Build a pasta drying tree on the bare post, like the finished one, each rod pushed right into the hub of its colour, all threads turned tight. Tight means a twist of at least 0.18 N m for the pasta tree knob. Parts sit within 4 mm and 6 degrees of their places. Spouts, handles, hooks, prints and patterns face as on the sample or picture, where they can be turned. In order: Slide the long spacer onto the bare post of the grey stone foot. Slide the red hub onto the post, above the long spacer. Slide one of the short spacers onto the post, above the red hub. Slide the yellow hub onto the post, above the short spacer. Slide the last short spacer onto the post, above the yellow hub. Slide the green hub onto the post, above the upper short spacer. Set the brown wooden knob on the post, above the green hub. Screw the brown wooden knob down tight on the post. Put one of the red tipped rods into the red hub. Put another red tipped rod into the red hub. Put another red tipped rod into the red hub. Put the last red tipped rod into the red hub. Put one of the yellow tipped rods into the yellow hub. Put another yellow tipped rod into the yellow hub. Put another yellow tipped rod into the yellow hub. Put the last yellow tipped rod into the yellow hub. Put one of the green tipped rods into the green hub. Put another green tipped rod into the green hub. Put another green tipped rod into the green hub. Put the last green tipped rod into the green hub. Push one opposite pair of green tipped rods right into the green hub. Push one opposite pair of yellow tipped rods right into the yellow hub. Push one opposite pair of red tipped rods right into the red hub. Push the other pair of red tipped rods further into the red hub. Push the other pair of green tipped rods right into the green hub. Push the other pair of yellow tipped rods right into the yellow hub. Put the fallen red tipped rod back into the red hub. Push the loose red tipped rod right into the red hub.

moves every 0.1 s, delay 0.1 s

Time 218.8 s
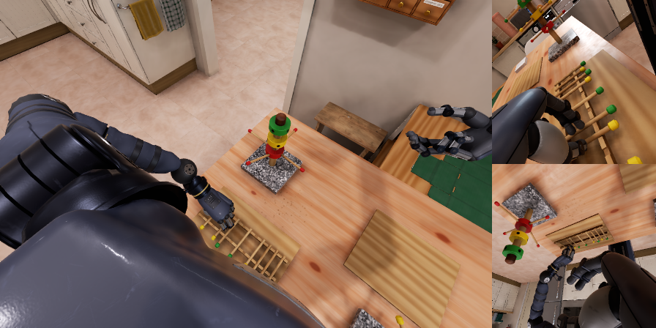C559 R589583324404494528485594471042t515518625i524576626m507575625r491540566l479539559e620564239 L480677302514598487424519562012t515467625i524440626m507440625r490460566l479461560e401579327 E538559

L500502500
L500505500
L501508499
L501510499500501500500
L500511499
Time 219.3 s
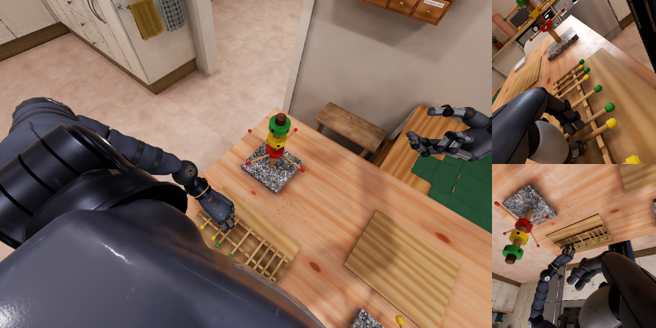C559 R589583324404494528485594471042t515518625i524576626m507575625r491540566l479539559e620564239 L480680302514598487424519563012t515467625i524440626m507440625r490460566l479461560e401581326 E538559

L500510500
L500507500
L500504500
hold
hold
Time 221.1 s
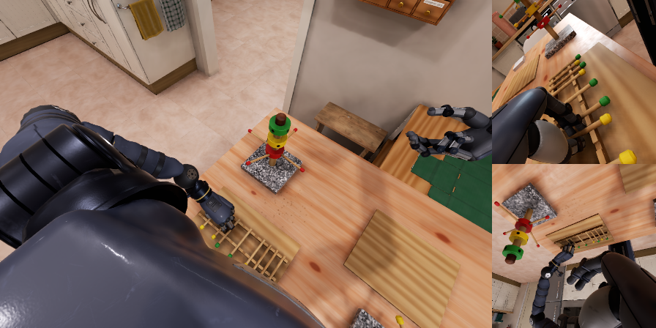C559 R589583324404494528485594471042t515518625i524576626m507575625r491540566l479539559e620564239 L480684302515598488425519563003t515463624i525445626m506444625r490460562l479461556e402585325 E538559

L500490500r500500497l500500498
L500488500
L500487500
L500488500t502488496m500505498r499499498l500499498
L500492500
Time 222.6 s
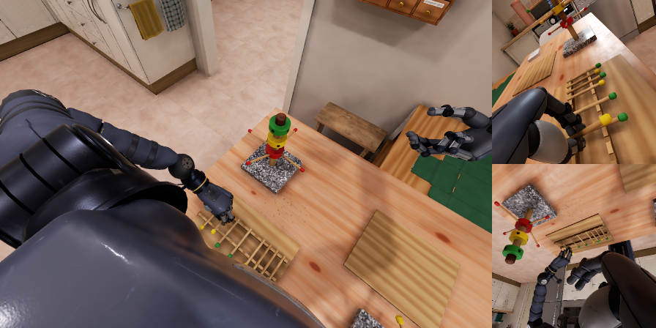C559 R589583324404494528485594471042t515518625i524576626m507575625r491540566l479539559e620564239 L480672305513597478414522546003t515463624i524445626m507444625r490458556l478458551e399577327 E538559

L504481524484479507500
L505482526484480508500
L504482528485480509500
L505483529485480509500
L506483529485480508500
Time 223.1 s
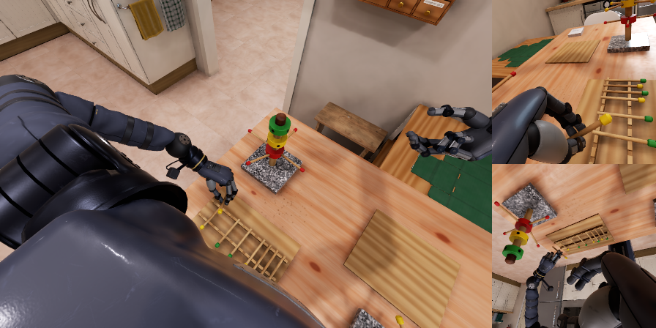C559 R589583324404494528485594471042t515518625i524576626m507575625r491540566l479539559e620564239 L483662319511589455401515504003t515463624i524445626m507444625r490458556l478459551e398570328 E538559

L506484529486480509500
L507485529486480510500
L507486529486479510500
L507487529486479509500
L508488528487479509500
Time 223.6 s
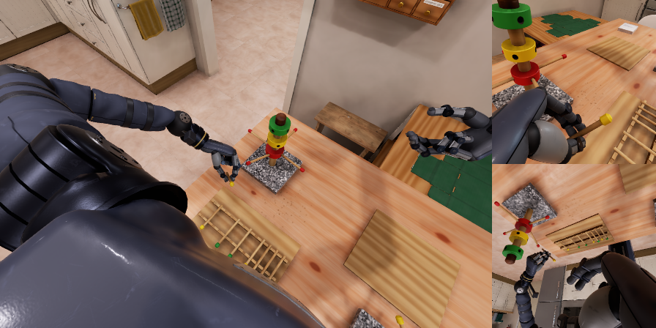C559 R589583324404494528485594471042t515518625i524576626m507575625r491540566l479539559e620564239 L487653334518576438407493464003t515463624i524445626m507444625r490458556l478458551e399567330 E538559

L509488528487478509500
L509489528487478509500
L509490527488478508500e505496506
L510491526488478508500
L510491526488477508500
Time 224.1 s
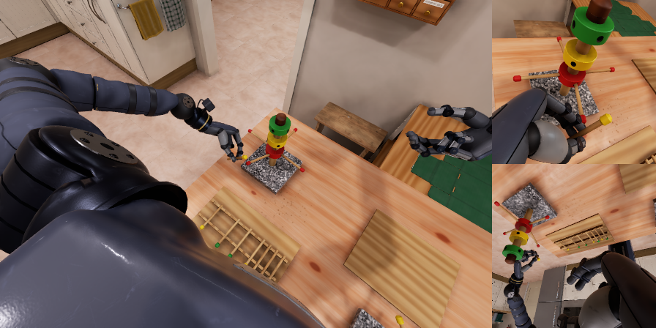C559 R589583324404494528485594471042t515518625i524576626m507575625r491540566l479539559e620565239 L492646349534564431431467435003t515463624i524445626m507444625r490458556l478458551e401565333 E538559

L510492525487477507500
L511493524488477507500
L512494523488477506500t503488496i499506498m499506497r500499499
L512495523488476505500
L512496522488476505500
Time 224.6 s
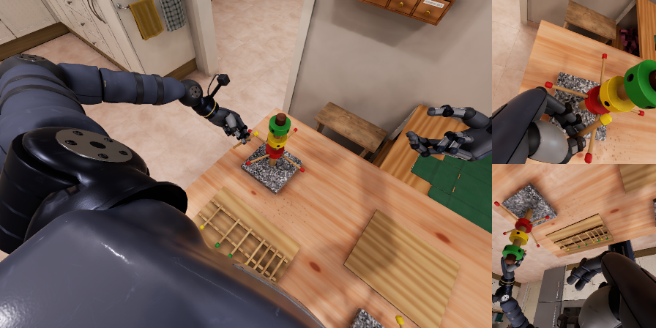C559 R589583324404494528485594471042t515518625i524576626m507575625r491540566l479539559e620565239 L499642363556554437469443424003t515463624i524445626m507444625r490457556l478458551e404565336 E538559

L512496521488477505500
L513497520487477505500
L513498519487476505500
L514499518488476504500
L514500517488476504500
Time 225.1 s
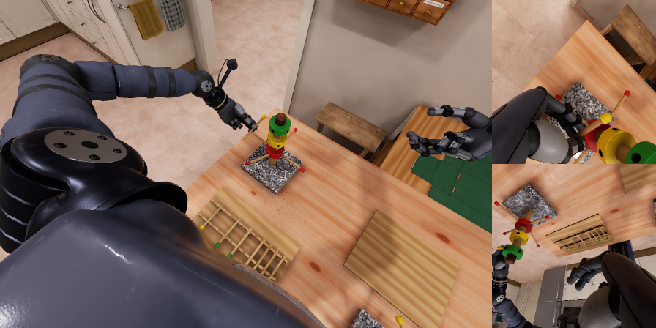C559 R589583324404494528485594471042t515518625i524576626m507575625r491540566l479539559e620565239 L507640375575547454507425434003t516463624i525445626m506444625r490457556l478458551e409568339 E538559

L514501515487477504500
L515501515486477503500e517504510
L516502513486477503500
L516502512486477504500
L515503510486478504500
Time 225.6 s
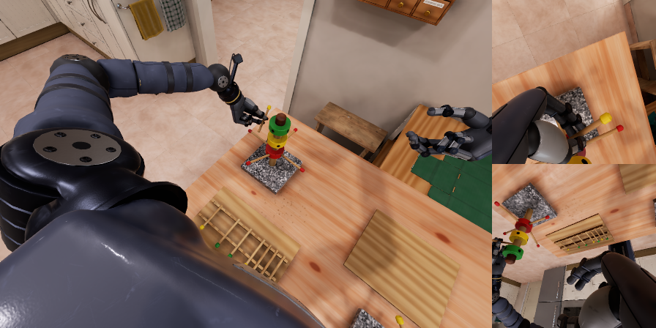C559 R589583324404494528485594471042t515518625i524576626m507575625r491540566l479539559e620565239 L515641384586544476533414461003t516463624i525445626m506444625r490457556l478458551e418571344 E538559

L515504507486478504500
L514504504486479505500
L512504500486481505500
L509502497491487503500
L505501496496494501500
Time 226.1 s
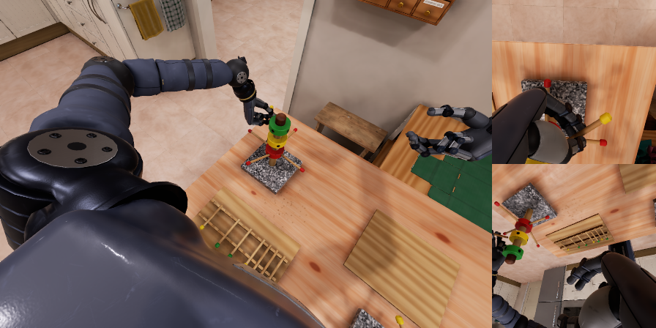C559 R589583324404494528485594471042t515518625i524576626m507575625r491540566l479539559e620565239 L523643388587549499549413502003t516463624i525445626m506444625r490457556l478458551e428574348 E538559

L501500497
hold
L499500499500500500500
hold
hold
L500500499503499501500
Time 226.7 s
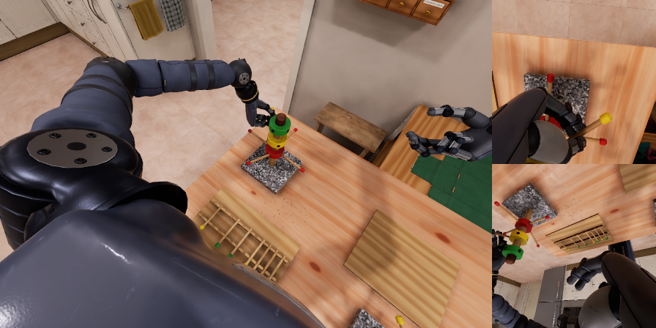C559 R589583324404494528485594471042t515518625i524576626m507575625r491540566l479539559e620565239 L524643386587550502550413508003t516463624i525445626m506444625r490457556l478458551e429575348 E538559

L500500497505499501500
L500499496504499500500
L499500496
L500501496500500497500
L500501496500500493500
